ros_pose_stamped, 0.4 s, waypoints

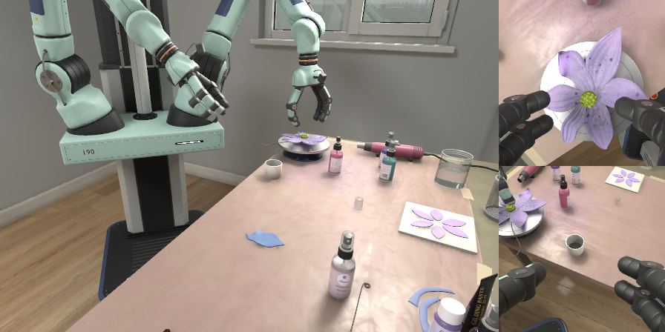R 357 200 962, 29 63 -72, 91 -42 0, 79, tips 0 -52 176, 15 50 178, -15 50 178. L 268 530 880, 6 7 -100, 19 -98 -6, 72, tips 0 49 176, 15 -45 176, -15 -45 176. Camera 1217 9 1180, -87 28 -41, 31 95 1
right_pose: {position: {x: 0.3574, y: 0.1998, z: 0.9622}, orientation: {x: -0.781, y: -0.499, z: -0.317, w: 0.201}}
right_gripper: {position: 0.0794}
right_thumb: {thumb_x: 0.0000, thumb_y: -0.0517, thumb_z: 0.1762}
right_index: {index_x: 0.0152, index_y: 0.0504, index_z: 0.1779}
right_middle: {middle_x: -0.0152, middle_y: 0.0500, middle_z: 0.1779}
left_pose: {position: {x: 0.2682, y: 0.5298, z: 0.8804}, orientation: {x: -0.995, y: -0.094, z: -0.032, w: 0.034}}
left_gripper: {position: 0.0715}
left_thumb: {thumb_x: 0.0000, thumb_y: 0.0491, thumb_z: 0.1763}
left_index: {index_x: 0.0152, index_y: -0.0449, index_z: 0.1760}
left_middle: {middle_x: -0.0152, middle_y: -0.0449, middle_z: 0.1761}

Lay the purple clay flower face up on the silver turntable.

right_pose: {position: {x: 0.3574, y: 0.1993, z: 0.9625}, orientation: {x: -0.781, y: -0.499, z: -0.317, w: 0.201}}
right_gripper: {position: 0.0800}
right_thumb: {thumb_x: 0.0000, thumb_y: -0.0520, thumb_z: 0.1762}
right_index: {index_x: 0.0152, index_y: 0.0507, index_z: 0.1779}
right_middle: {middle_x: -0.0152, middle_y: 0.0509, middle_z: 0.1780}
left_pose: {position: {x: 0.2800, y: 0.5480, z: 0.9452}, orientation: {x: -0.980, y: -0.092, z: -0.111, w: 0.135}}
left_gripper: {position: 0.1082}
left_thumb: {thumb_x: 0.0000, thumb_y: 0.0682, thumb_z: 0.1766}
left_index: {index_x: 0.0152, index_y: -0.0658, index_z: 0.1781}
left_middle: {middle_x: -0.0152, middle_y: -0.0656, middle_z: 0.1782}
